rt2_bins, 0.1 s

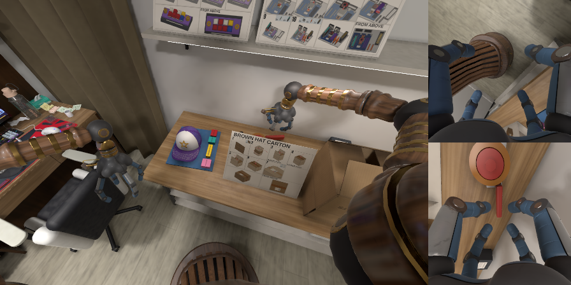R 744 -521 182, 17 -9 -98, 59 -79 18, 53, tips 0 -37 179, 36 0 179, 0 36 179, -36 0 179. L 487 325 195, -39 0 -92, 64 72 -27, 130, tips 0 75 179, 75 0 179, 0 -75 179, -75 0 179. Base. Camera 112 -15 907, 61 -11 -78, -18 -98 0

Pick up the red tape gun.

0 132 125 116 132 137 128 185 128 128 128 128 128 128 128 128 128 128 128 128 128 128 128 128 128 128 85 128 128 128 128 128 128 128 128 128 128 128 128 128 128 128
